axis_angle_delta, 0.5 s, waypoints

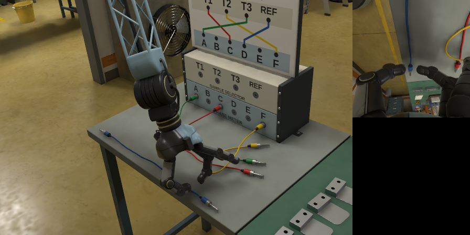R 611 -306 36, 10 -33 -94, 99 5 9, 24, tips 0 -25 158, 30 125 157, 0 23 160, -30 124 157. Camera 190 -979 735, 43 74 -52, 83 -55 -10

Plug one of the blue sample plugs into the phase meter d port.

position: 0.1 -0.7 -0.5; rotation: 0.18 0.92 -0.34 0.1; gripper: 2.4; thumb: 0.0 0.0 0.0; middle: 0.0 0.0 0.0; ring: 0.0 -0.1 0.0
